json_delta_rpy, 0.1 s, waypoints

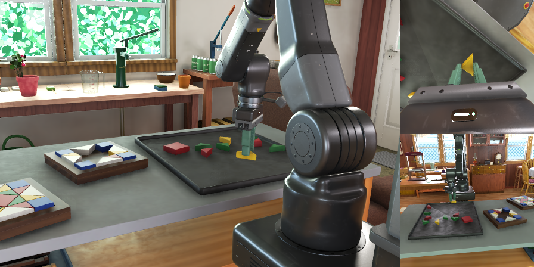R 449 -109 934, 0 0 -100, -61 79 0, 28. Base. Camera -445 547 1278, 84 -47 -26, -48 -87 2

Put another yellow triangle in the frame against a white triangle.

{"arm": {"position": {"x": 23.6, "y": 46.9, "z": 12.7}, "rotation": {"roll": -0.1, "pitch": 0.1, "yaw": 13.5}, "grip": 0.22}, "base": {"forward": 0.1, "left": 0.2, "turn_left": 0.0}}
